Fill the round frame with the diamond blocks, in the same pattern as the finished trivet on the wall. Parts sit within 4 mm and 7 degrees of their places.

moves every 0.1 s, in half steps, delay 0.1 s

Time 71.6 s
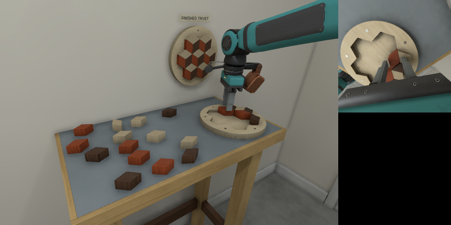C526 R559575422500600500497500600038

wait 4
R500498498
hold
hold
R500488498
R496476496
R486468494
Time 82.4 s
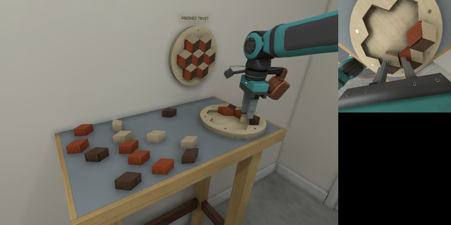C526 R572575407500600500497500600038

R488468500
R472466503500502502523
R442474509500506506500
R412482514500510510500
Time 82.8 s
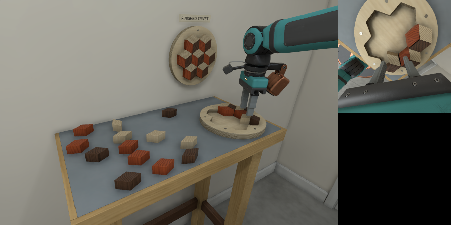C526 R570571407500600500498500600059

R384490518500512514500
R364496522500514516500
R352498524500514518500
R347498523501516518500
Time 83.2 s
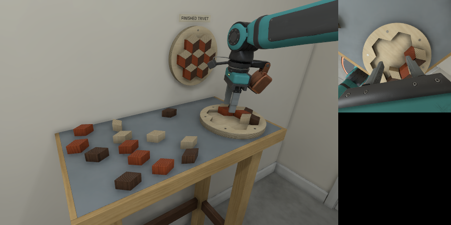C526 R551570411493600500505500600061

R343498524501516518500
R343498523501516518500
R346498524502514518500
R350498523502514518500
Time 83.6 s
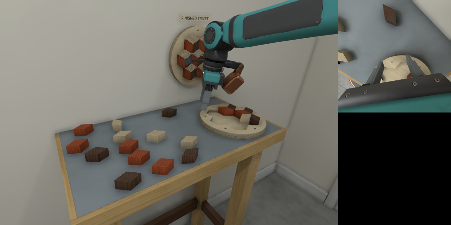C526 R531570414486599502512500599061

R363500520502514518500
R379504518502512516500
R403506514502510514500
R427506511502508510500
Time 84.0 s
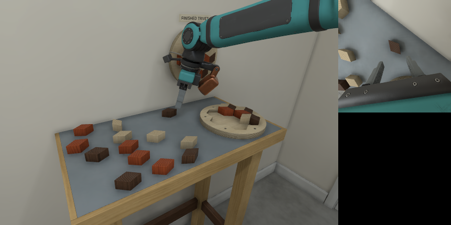C526 R509571417478597504519500598061

R453506507
R474502503
R488500501
hold
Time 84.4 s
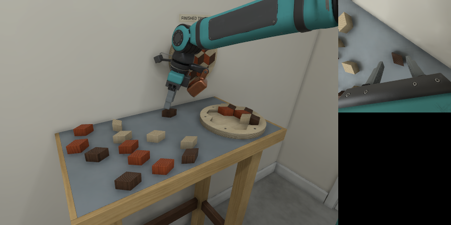C526 R503572418476597505521500598061

R500498500500500502500
hold
R502498500
hold
R502500498
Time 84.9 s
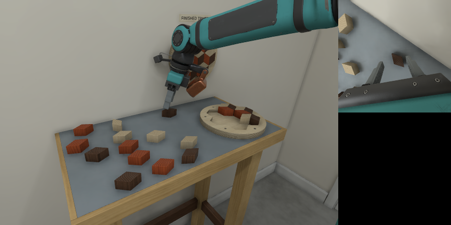C526 R502572419475597505521500598061

R503510497
R503520497
R504530499
R504534499
R502528500
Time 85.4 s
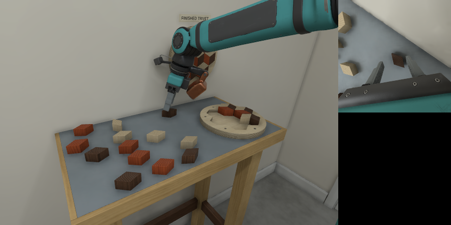C526 R502574418475597505521500598061

R502520498
R502510498
hold
hold
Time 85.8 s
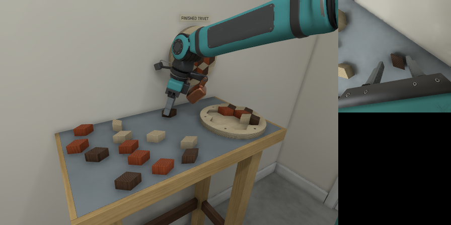C526 R503578418475597505521500598061

R502498500500500500462
hold
hold
hold
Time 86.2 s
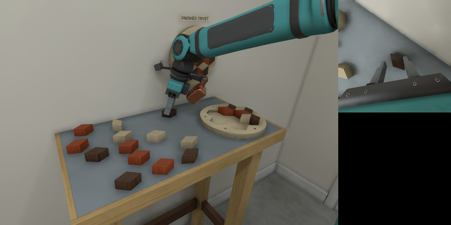C526 R503578418475597505521500598036

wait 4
R502484498
R502470498
R506448499502498500500
R512434497500494500500
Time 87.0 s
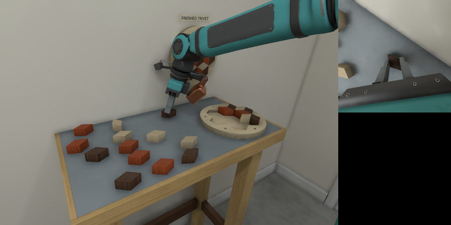C526 R503577418475597505521500598029

R532434495500482500500
R553446491500468500500
R585462486500450500500
R612478481500434500500
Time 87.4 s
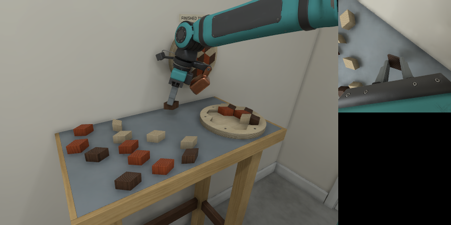C526 R507568418475597503512500599029

R635490480500420500500
R646494478500414500500
R651498477500410500500
R653498476500408500500
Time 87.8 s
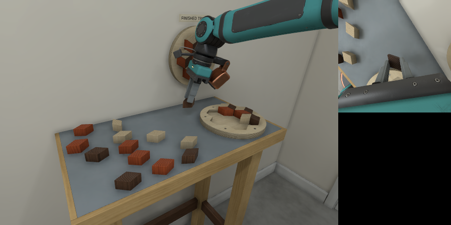C526 R523566416474597495479500598029

R652498476501408498500
R646500477501412498500
R635502477499420497500
R617504479500430497500
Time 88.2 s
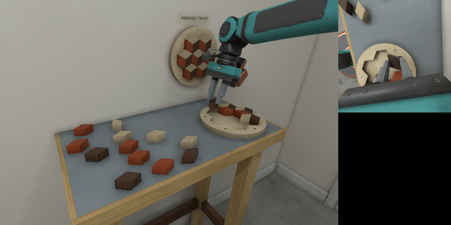C526 R545566413479597484437499578029

R593506483499444499500
R571506488499456498500
R546504492499472498500
R527502495
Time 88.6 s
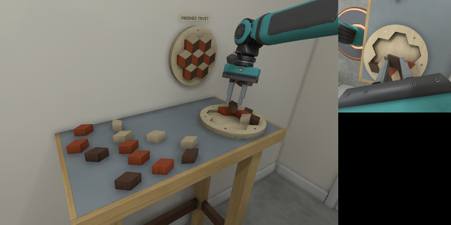C526 R562567410486596478414500551029

R514500496502492499500
hold
hold
hold
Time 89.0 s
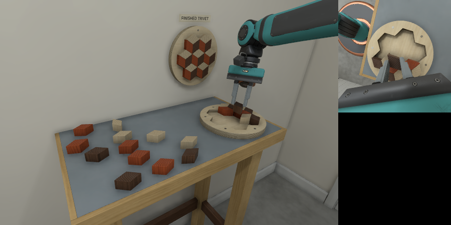C526 R564567410488597477412500547029

hold
R499504498
R497510499
R497518499
R499522498
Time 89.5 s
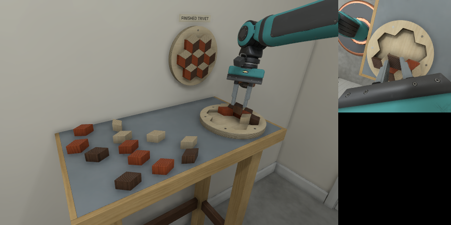C526 R564569410488597477412500547029

R504524498
R506522499
R506520499
R504518500
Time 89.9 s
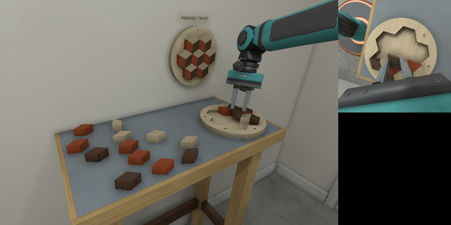C526 R565572410488597477412500547029

R502514499
R500510500
hold
R499502498500500500510
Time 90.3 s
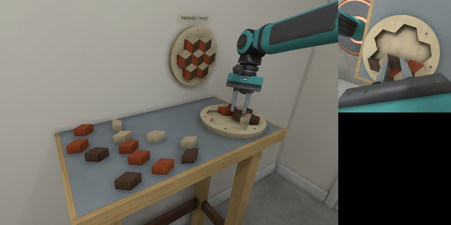C526 R565574410488597477412500547029

R501500497500500500509
R501500497
hold
hold
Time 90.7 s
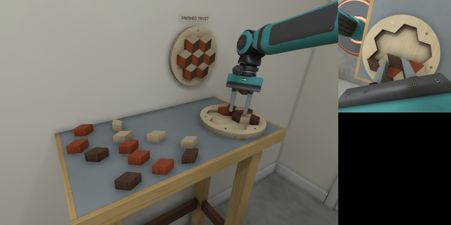C526 R565575410488597477412500547038

hold
R501488497
R498480496
R492472489
R480470479502502499507
R460476458504502498500
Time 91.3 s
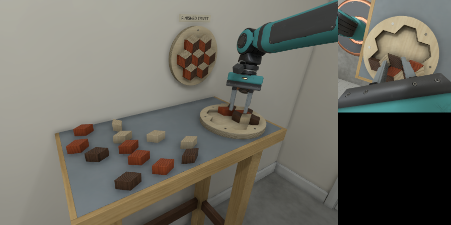C526 R564572409488597477412500547041

R440484439507504496500
R419492417509504495500
R406496403511504494500
R397496392511504494500
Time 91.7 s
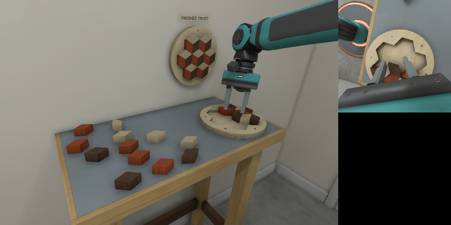C526 R557570402489597480412500548045

R393498390511506496500
R391498389510506497500
R390498388510506497500
R390498388510506497500
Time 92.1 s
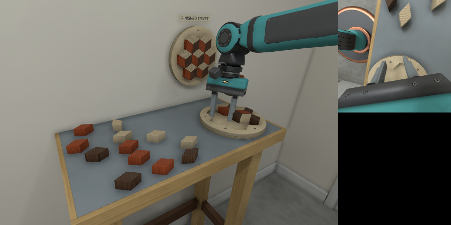C526 R542570387493599486414500550045

R390498386509506495500
R390498387509506495500
R390498387509506495500
R390498389510506496500
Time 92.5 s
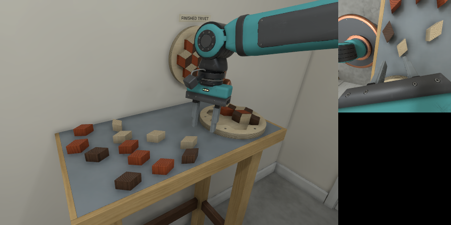C526 R526570371495600492415500553045

R395500391510504496500
R405502402509504496500
R417506413507504496500
R433510432505504497500
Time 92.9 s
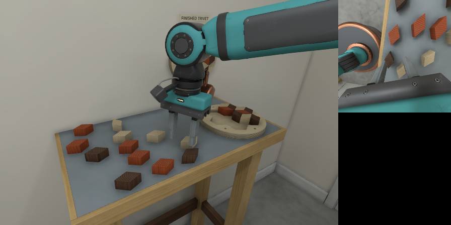C526 R510570355498600498416500555045

R448512448
R466510465
R483506478
R492502488500500500500
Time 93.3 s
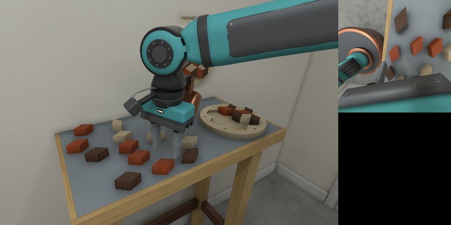C526 R500572346500600500417500556045

hold
hold
hold
hold
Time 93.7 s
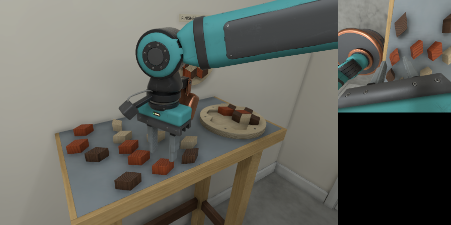C526 R500572345500600500417500556045

R502510499
R503522501
R503534501
R503536501
R502530499
